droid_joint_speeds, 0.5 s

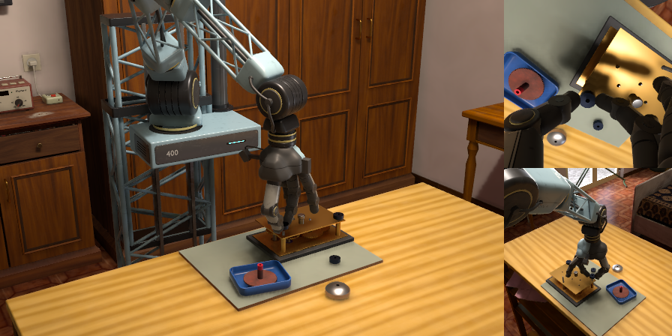R joints 35 37 47 105 -33 52 -95, 703 3 100, 0 2 -100, -52 85 1, 20, tips 0 -23 176, 30 95 176, 0 20 178, -30 96 176. Torso joints 469. Camera 1799 -636 699, -83 43 -35, 46 89 -1

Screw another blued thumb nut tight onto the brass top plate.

[-0.01, 0.01, -0.01, 0.01, -0.01, -0.02, 0.01, 0.96, 0.000, -0.002, 0.001, 0.000, 0.019, -0.010, 0.000, 0.003, 0.002, 0.000, 0.019, -0.009, 0.000]
